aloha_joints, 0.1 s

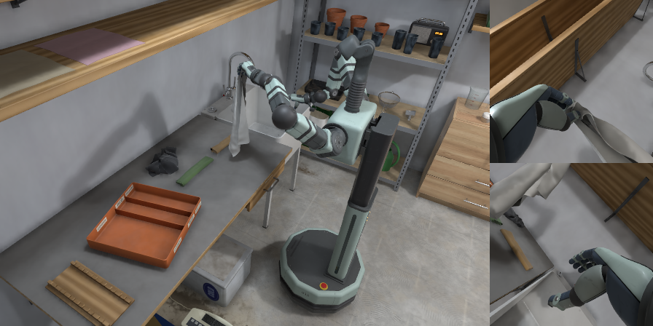R joints 142 32 -26 141 -68 34 -89, 463 -238 1066, 55 17 -82, 78 25 57, 66, tips 13 0 104, 18 79 105, 4 79 105, -10 79 102. L joints 149 45 61 114 26 23 -43, 567 95 1370, 71 -31 -63, -57 26 -78, 0, tips 14 -39 102, 19 -49 106, 4 -49 104, -10 -39 100. Torso joints 788. Base. Camera -210 1405 2039, 39 -68 -62, -86 -52 3
[2.597, 0.791, 1.066, 1.981, 0.461, 0.402, -0.753, 0.00, 0.014, -0.039, 0.102, 0.019, -0.049, 0.106, 0.004, -0.049, 0.104, -0.010, -0.039, 0.100, 2.483, 0.562, -0.462, 2.465, -1.192, 0.596, -1.550, 0.82, 0.013, 0.000, 0.104, 0.018, 0.079, 0.105, 0.004, 0.079, 0.105, -0.010, 0.079, 0.102, 0.788, 0.000, 0.000, 0.000]

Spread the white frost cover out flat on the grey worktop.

[2.597, 0.792, 1.066, 1.982, 0.461, 0.402, -0.752, 0.00, 0.018, -0.066, 0.085, 0.016, -0.025, 0.094, 0.004, -0.041, 0.100, -0.010, -0.040, 0.100, 2.483, 0.562, -0.462, 2.465, -1.192, 0.597, -1.550, 0.81, 0.013, 0.000, 0.104, 0.018, 0.078, 0.106, 0.004, 0.078, 0.105, -0.010, 0.079, 0.102, 0.788, 0.000, 0.000, 0.000]
